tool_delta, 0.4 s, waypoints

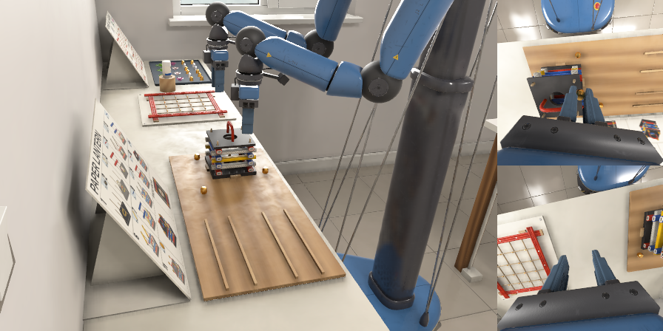R -88 442 1393, 0 100 0, 26 0 -97, 45. L 11 455 1079, -1 100 -1, 0 -1 -100, 16. Base. Camera 611, 1 47 88, 100 -3 0

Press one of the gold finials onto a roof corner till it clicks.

R500500500 L507485507501500501494 B500500500
